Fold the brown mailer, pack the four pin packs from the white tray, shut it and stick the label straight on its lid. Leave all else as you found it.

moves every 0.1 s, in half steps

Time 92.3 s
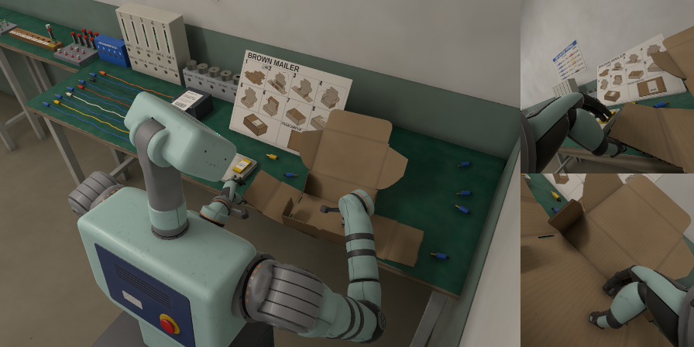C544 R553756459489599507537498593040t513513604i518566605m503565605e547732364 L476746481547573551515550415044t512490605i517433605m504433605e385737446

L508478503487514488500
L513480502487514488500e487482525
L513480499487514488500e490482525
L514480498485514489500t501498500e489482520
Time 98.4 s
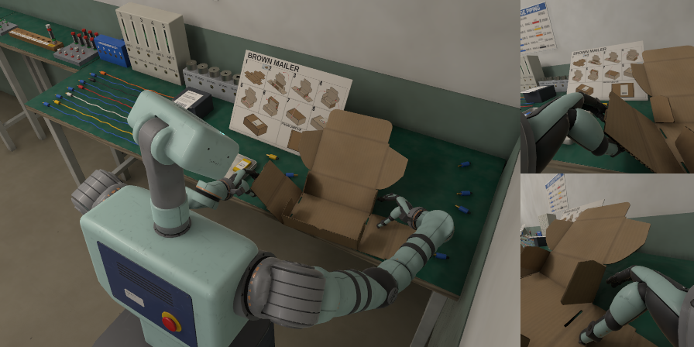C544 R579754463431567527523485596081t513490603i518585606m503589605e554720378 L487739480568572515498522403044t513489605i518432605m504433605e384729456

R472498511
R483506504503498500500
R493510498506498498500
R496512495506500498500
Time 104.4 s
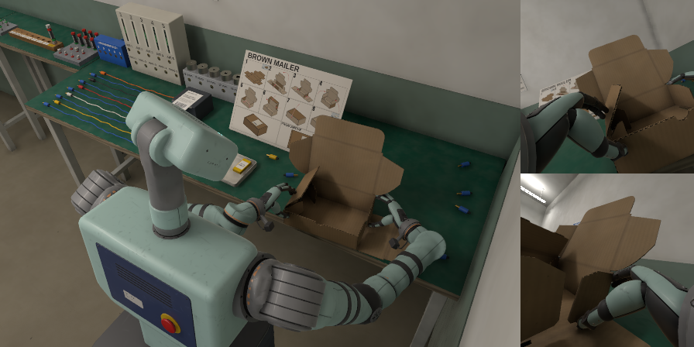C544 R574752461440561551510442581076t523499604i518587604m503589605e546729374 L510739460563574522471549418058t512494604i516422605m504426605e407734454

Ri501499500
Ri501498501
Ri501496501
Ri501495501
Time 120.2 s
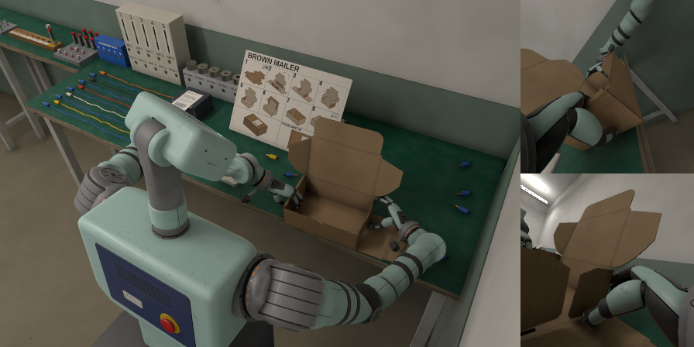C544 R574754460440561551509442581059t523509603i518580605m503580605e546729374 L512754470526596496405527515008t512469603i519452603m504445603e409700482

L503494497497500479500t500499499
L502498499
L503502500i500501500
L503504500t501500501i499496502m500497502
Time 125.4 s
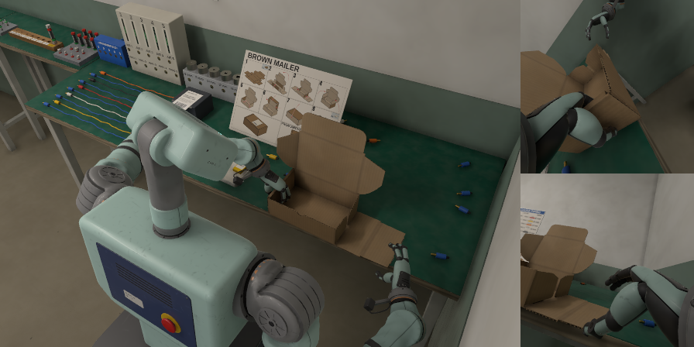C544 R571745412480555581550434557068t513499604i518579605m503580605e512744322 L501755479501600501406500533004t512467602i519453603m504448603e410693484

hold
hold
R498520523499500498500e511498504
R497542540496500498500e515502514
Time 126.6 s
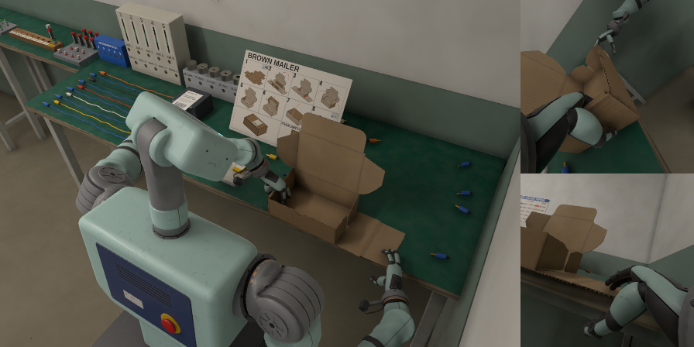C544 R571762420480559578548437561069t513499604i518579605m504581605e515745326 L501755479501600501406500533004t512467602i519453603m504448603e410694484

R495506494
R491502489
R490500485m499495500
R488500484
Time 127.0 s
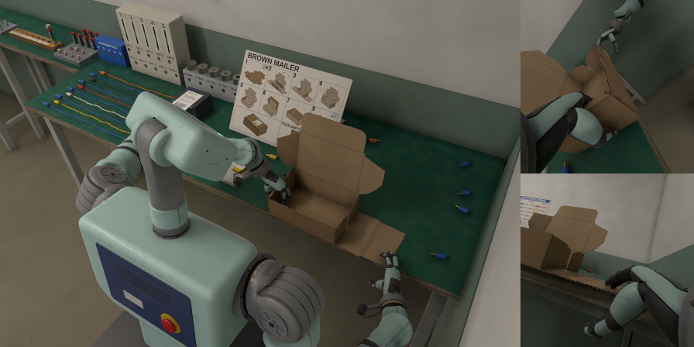C544 R569763418480559578548437561070t513499604i518579605m504584605e513745325 L501755479501600501406500533004t512467602i519453603m504448603e410694484

R488500484m500494500
R488500486m500493500
R493500492m500492500
hold
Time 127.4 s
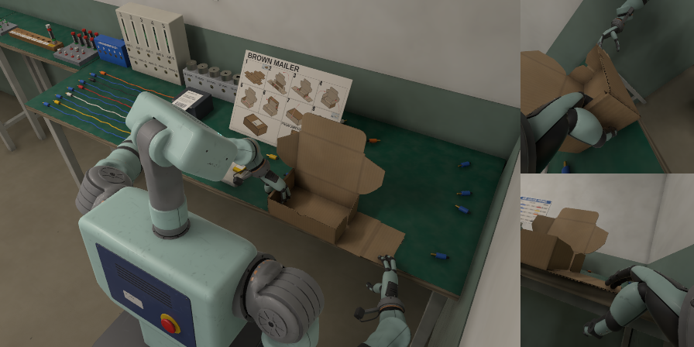C544 R568763415480559578548437560070t513499604i518579605m504583605e511745322 L501755479501600501406500533004t512467602i519453603m504448603e410694484

Rm499491500
hold
R500498500500500500500m499490501
R508488503502500499500m499489501
R516478510503500497500
R523476514505500496500
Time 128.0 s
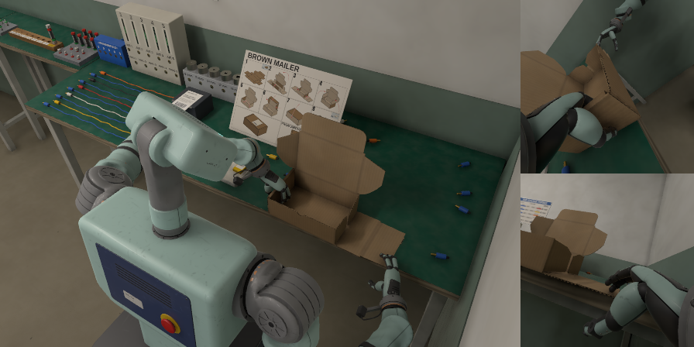C544 R569761417480558579547435560065t513499604i518579605m503574606e513745323 L501755479501600501406500533004t512467602i519453603m504448603e410694484

R527480519505500496500m500503500
R527484522505500496500m500506500
R525488523506500495500m500506499
R519492518506500495500
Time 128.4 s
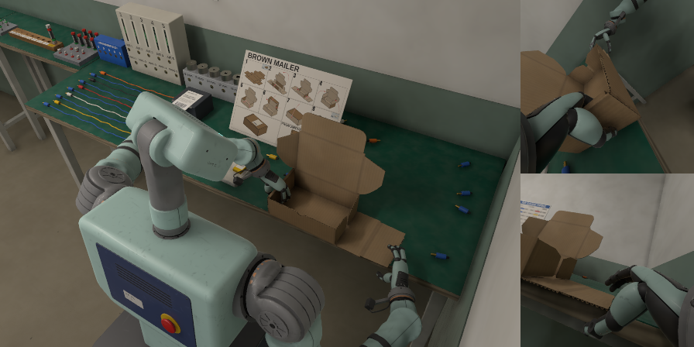C544 R575757421482556581545431557067t513499604i518579605m503578606e518745328 L501755479501600501406500533004t512467602i519453603m504448603e410694484

R512492511505502496500
R507484508
R504476505
R501474502
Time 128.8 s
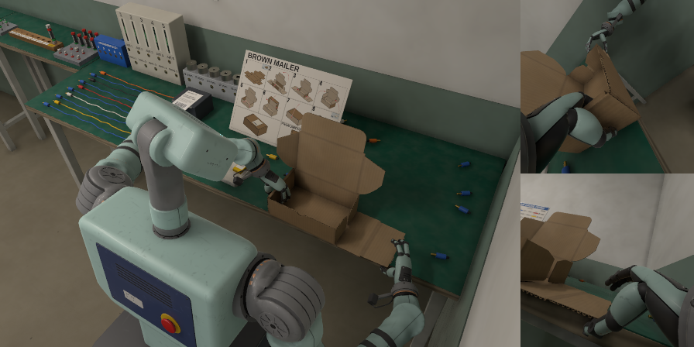C544 R577754423484554582544429555068t513499604i518579605m503579605e520745330 L501755479501600501406500533004t512467602i519453603m504448603e410694484

R501476502
R504478505497502505500
R507478508494504511500
R508478509489508515500
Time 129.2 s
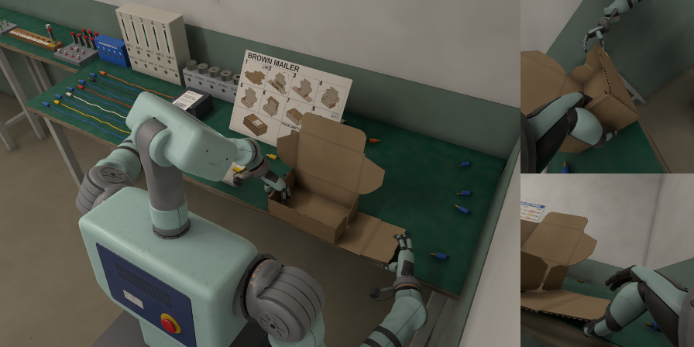C544 R578750424483555581547432556068t513498604i518579605m503579605e523744327 L501755479501600501406500533004t512467602i519453603m504448603e410694484

R509476511486512520500t500501501
R503470513483518520500t500502501e528484481
R495464512482520516500e509494495
R495474507489514509500t500504501e498502504
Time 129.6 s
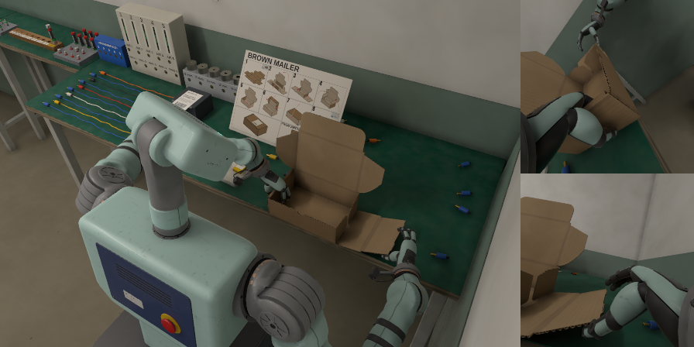C544 R579744426484563576563448557070t512497604i518579605m503579605e528741324 L501755479501600501406500533004t512467603i519453603m504448603e410693484

R500490503495506504500e497504505
Rt501504501e498502504
hold
R498498501501502502500t502504500
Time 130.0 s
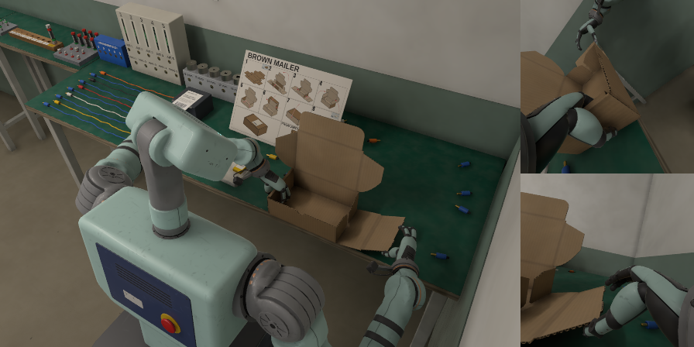C544 R579743426485564575565450557068t512498605i518579605m503579605e528741324 L501755479501600501406500533004t512467603i519453603m504448603e410694484

R494484508501506513500 L499516496
R489470512501510526500t502503500 L499518496
R488474513501508526500t502502500
R489484515503506521500 L497518497
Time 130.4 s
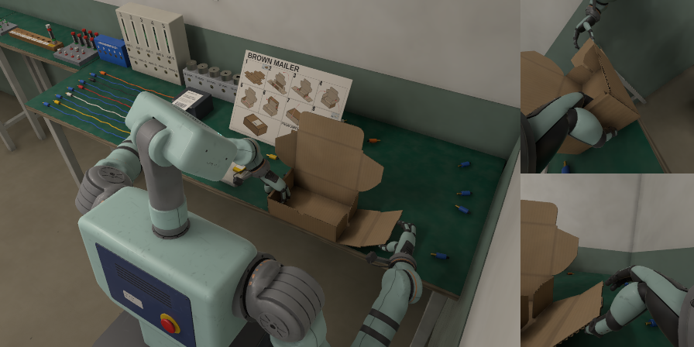C544 R577738428480561576575459553066t512501604i518579605m503579605e526743328 L501755479501600501406500533004t512467603i519453603m504449603e410694484

R489486515503506521500t502500500
R488488513499504520500
R480490520490504516500t502500500
R472490529481504511500t501501500i500498500m500498500
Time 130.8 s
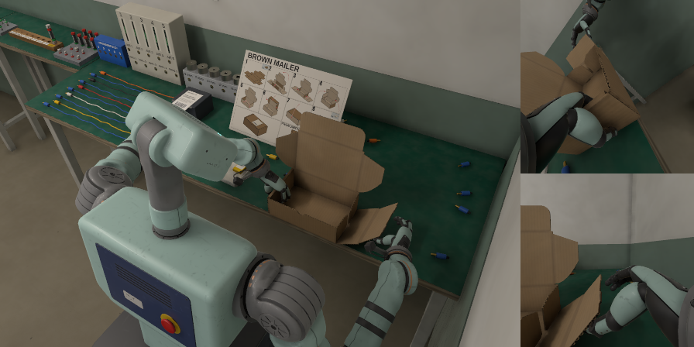C544 R574736432473559576582472550066t512501604i518579605m503579605e524744333 L501755479501600501406500533004t512467603i519453603m504449603e410694484

R469496532471500507500t501505500i500497500
R468502530469494501500t501503500m500497500
R470508526473492494500t501503500
R470514526481490490500t501510500i500493500m500495500
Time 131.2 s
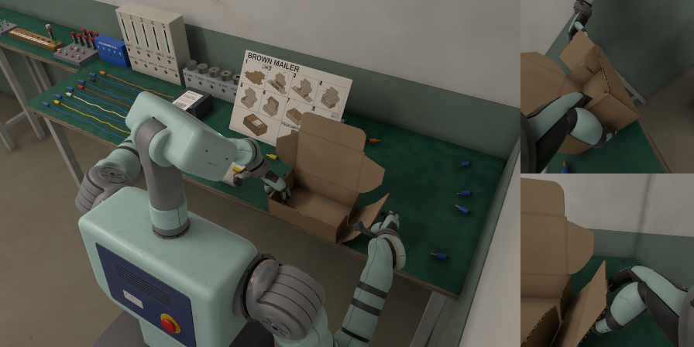C544 R567737438471573561581484557059t512505604i518577605m503576605e528744341 L501755479501600501406500533004t512467603i519453603m504449603e410694484

R467512529487486485500t502520499i499486500m500492500
R465506530487482479500t502524497i499484499m500490499
R467502532483484475500t502522495i500483498m501489499
R468500530485488471500t500488501i501504500m500499501
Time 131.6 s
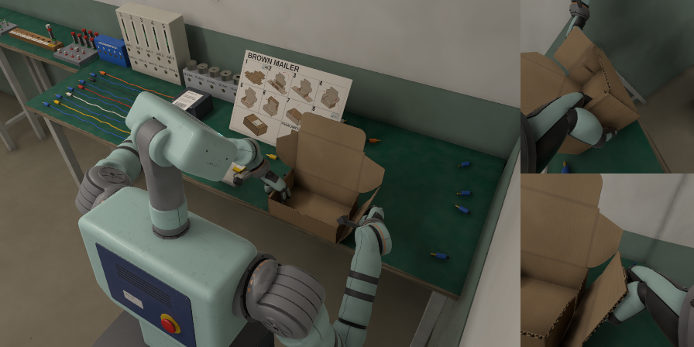C544 R560740444477584549570480568021t513528602i517559605m503566604e530743346 L501755479501600501406500533004t512467603i519453603m504449603e410694484

R468498528493486471500t500478503m500502501
R470498526500480473500t500475502i500511501
R477498520504482478500t501484500i500507500
R486498512505488482500t501492499
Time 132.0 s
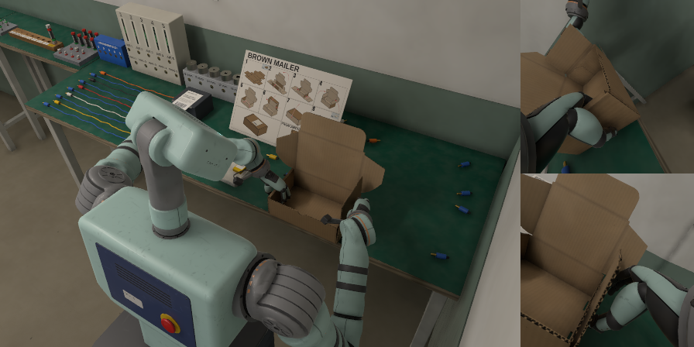C544 R554740449489588546556468576050t513505604i517568605m503567605e531743348 L501755479501600501406500533004t512467602i519453603m504449603e410694484

R494498505504494489500t500502500i500501500
Rt501518499i501491499m500496499
Rt502532495i501481497m500491498 L497518497498500501500
Rt503538489i501474494m500488497
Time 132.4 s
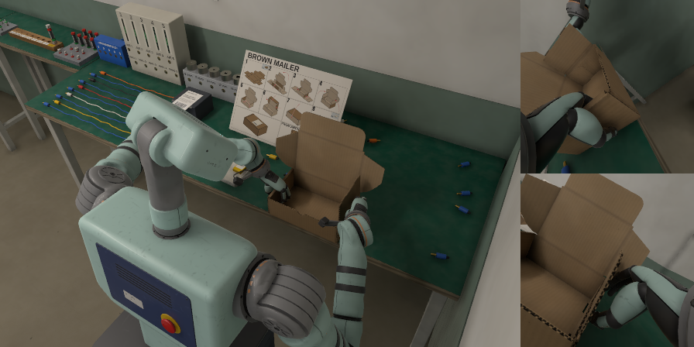C544 R554740450493588547553463577032t514519604i516563605m503563604e531743347 L501755479501600500406501533004t512467602i519453603m504449603e410694484

Rt502526491i501482495m500492498
R496498501509496495500t500505498i500496499m500501500
R496496501519492491500t498480507i500513503m500510502
R496494501523490490500t498468508i501521504m500514503
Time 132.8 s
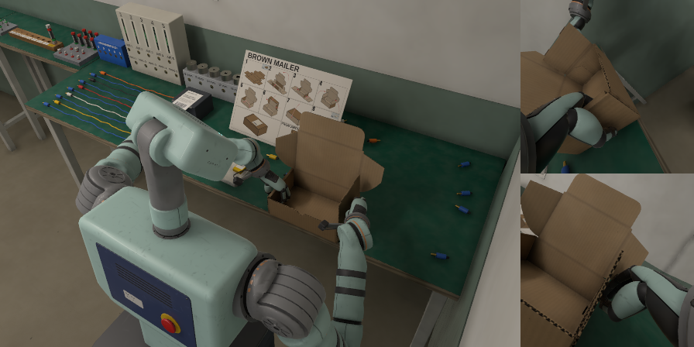C544 R554739450495585552549456575008t514536599i517551602m503560603e531743344 L501755479501600500406501533004t512467602i519453603m504449603e410694484

R496496501522490489500t498482506i501511504m500501502
R495496504516486491500t499488502i502511502m500502501
R495498504511480491500t500490500i502514500m500506500 L499518496
R493498504508478491500i503516500
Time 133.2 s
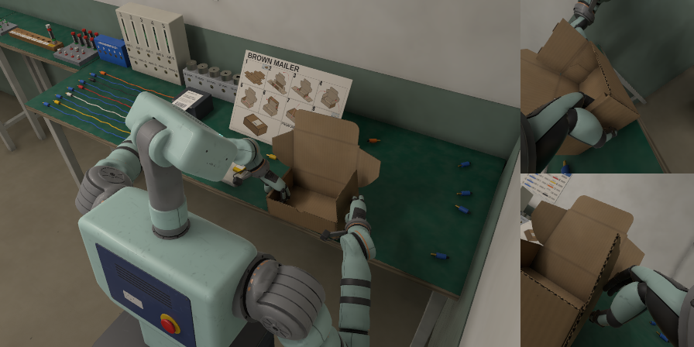C544 R553738450496578562537443574042t513513605i516567606m503567606e535741338 L501755479501600500406501533004t512468603i519454603m504449603e410694484

R493498504506478492500i503513499
Rt500497500i503508499
Ri504504499
R495500504500498500500
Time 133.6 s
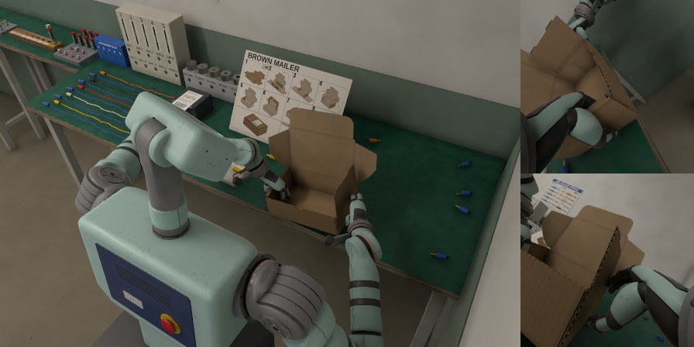C544 R552738450493576564528440575056t513506605i516577605m503573605e541738335 L501756479501600500406501533004t511468603i519454602m504450602e409694484

Ri504501500
Ri504499501
Ri505498501e497502505
Ri505497501e475516514
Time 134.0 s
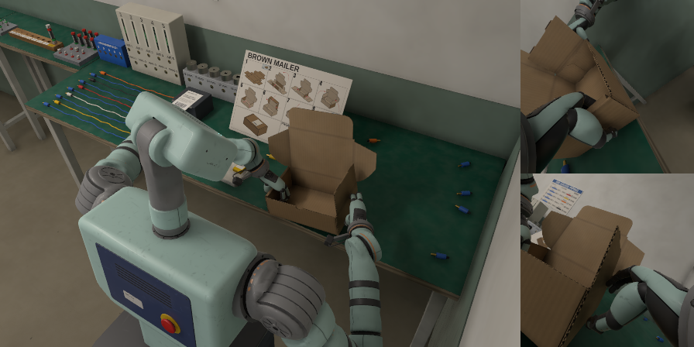C544 R552738451493576565528439574057t513506605i516578605m503573605e540738335 L501756479501600500406501533004t512468603i519454602m504450602e409694484

Ri505496501e449528523
Ri505495501e435532532
R495500504i505494500e429528538
Ri505493500e425524544
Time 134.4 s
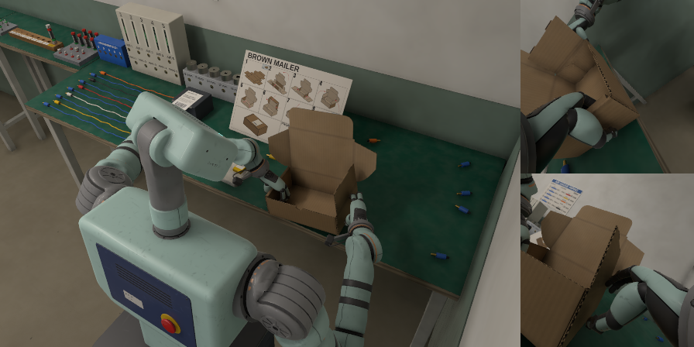C544 R553738451493576565528439574056t513506605i517577605m503573605e527745341 L501756479501600500406501533004t512468603i519454602m504450602e409694484

Re436516540
Ri504493501
Ri504492501
Ri504491501
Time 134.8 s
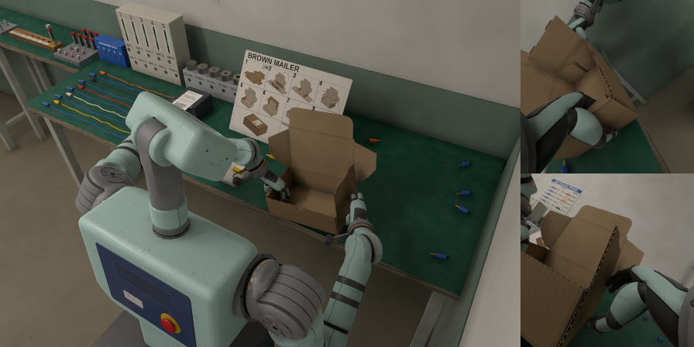C544 R553738451493576565528439574056t513506605i517576605m503573605e519747346 L501756479501600500406501533004t512468603i519454602m504450602e409694484

Ri504491500
R494502502t500499500m500501500
R498504504494502505500
R504508507486508512500i504492500e507498515
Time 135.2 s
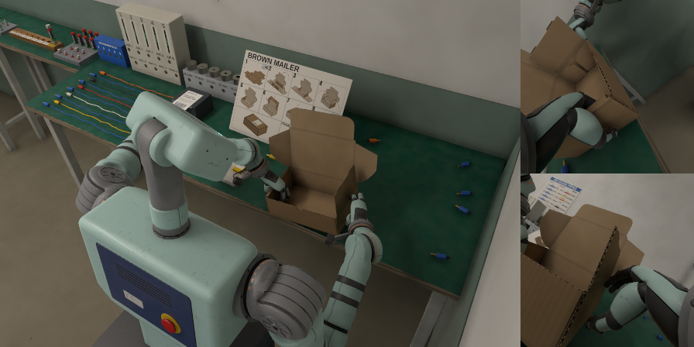C544 R553738451493577564530441575055t513506605i518573605m503573605e518747347 L501756479501600500406501533004t512468603i519454602m504450602e409694484

R504508507482512513500e520496514
R502506509481510511500e526494512
R501506507482508510500i503499501e528492510
R501506507484508509500i503502501e528492510
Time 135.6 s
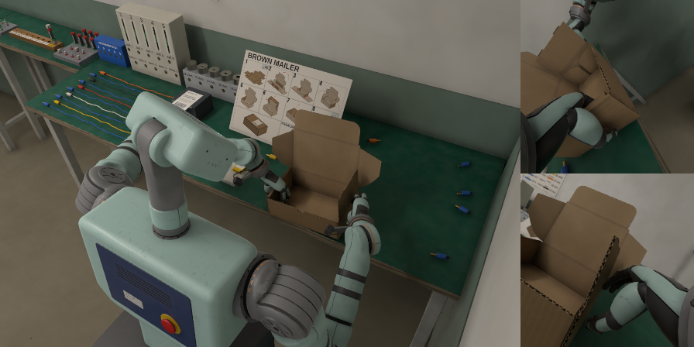C544 R555739451491583555542453578052t513505605i519566605m503574605e523745349 L501756479501600501406500533004t512468603i519454602m504450602e410694484

R501508507484510512500i502505501e527492513
R504508507482514516500i502506500e527492516
R505502506491518508500t500497500i502511500m500503500e503498513
R505494503505524496500t500501500i502509500m500499500e482504500
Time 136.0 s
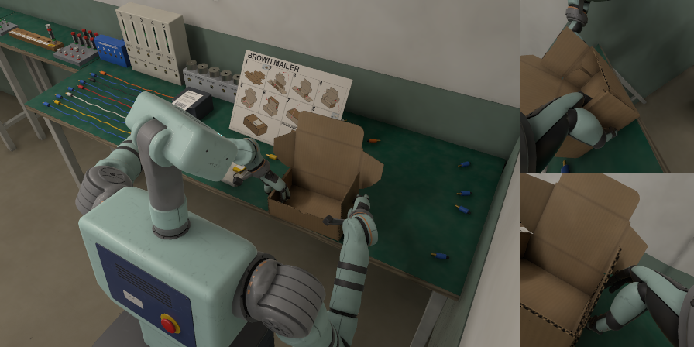C544 R556741452490587547554465577055t513505605i520571606m503574605e526744352 L501756479501600500406500533003t512468602i519454603m504450603e410694484

R503486497516522488500t500495500i501511499m500505500e487506476
R500482494524514482500t501498500i499505500m500502500e494504463
R499486496528504478500t501492500i497505500m500507500
R496488495527498476500t502493500i497502500
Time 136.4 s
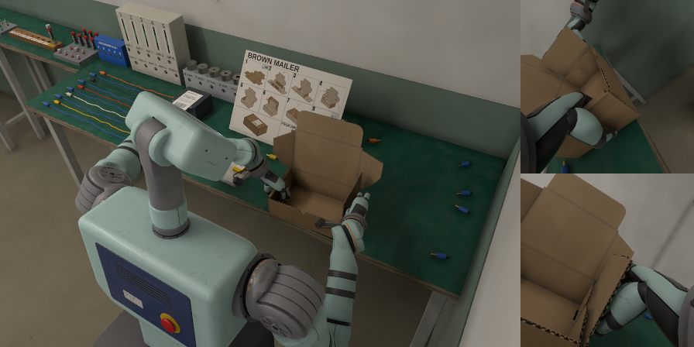C544 R556738452506579561556446563067t511500605i520581605m503578605e524745345 L501756479501600500406501533003t512468602i519453603m504450603e410694484

R493490495526494478500t502494499
R493494495523492480500t503496499i499500500
R495496497514494488500
Rt504498500
